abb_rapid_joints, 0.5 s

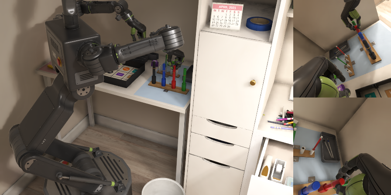R joints 110 27 -119 106 -118 62 -89, 524 -82 141, -1 -1 -100, 100 -1 -1, 7, tips 15 35 124, 23 57 125, 7 57 125, -9 41 58, -21 40 52. L joints 84 63 -77 117 85 -62 11, 454 184 194, -1 -1 -100, -71 70 0, 8, tips 15 -30 124, 15 -63 125, 7 -43 74, -9 -40 66, -21 -39 59. Torso joints 352. Base. Camera -401 -1419 1006, 41 73 -55, 87 -49 0
T_ROB_R: MoveAbsJ [109.6,27.0,-118.8,106.1,-117.9,61.8,-89.2], vmax, fine, tool0;
T_ROB_R: g_MoveTo 6.9;
T_ROB_R: Set_thumb [15.1,35.4,123.6];
T_ROB_R: Set_index [23.1,57.4,124.5];
T_ROB_R: Set_middle [6.6,57.2,124.6];
T_ROB_R: Set_ring [-9.4,40.7,57.5];
T_ROB_R: Set_little [-21.2,40.4,52.0];
T_ROB_L: MoveAbsJ [83.9,62.5,-76.6,116.9,85.1,-61.6,10.6], vmax, fine, tool0;
T_ROB_L: g_MoveTo 7.6;
T_ROB_L: Set_thumb [15.2,-30.5,124.4];
T_ROB_L: Set_index [15.4,-63.1,125.4];
T_ROB_L: Set_middle [6.7,-43.0,73.6];
T_ROB_L: Set_ring [-9.5,-39.7,65.6];
T_ROB_L: Set_little [-21.1,-38.8,59.2];
Set_torso [351.9];
Set_base [0.0,0.0,0.0];

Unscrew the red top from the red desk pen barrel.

T_ROB_R: MoveAbsJ [110.3,34.9,-121.3,102.8,-101.5,36.2,-140.1], vmax, fine, tool0;
T_ROB_R: g_MoveTo 0.0;
T_ROB_R: Set_thumb [15.5,50.5,118.4];
T_ROB_R: Set_index [21.6,49.6,121.7];
T_ROB_R: Set_middle [5.8,50.2,121.3];
T_ROB_R: Set_ring [-10.4,41.7,56.6];
T_ROB_R: Set_little [-21.0,40.9,51.5];
T_ROB_L: MoveAbsJ [84.0,62.6,-76.6,116.9,85.3,-61.8,10.7], vmax, fine, tool0;
T_ROB_L: g_MoveTo 7.4;
T_ROB_L: Set_thumb [15.1,-30.3,124.9];
T_ROB_L: Set_index [15.3,-63.7,125.4];
T_ROB_L: Set_middle [6.6,-43.1,73.8];
T_ROB_L: Set_ring [-9.5,-39.8,65.7];
T_ROB_L: Set_little [-20.9,-38.7,59.1];
Set_torso [351.0];
Set_base [0.1,0.1,0.0];
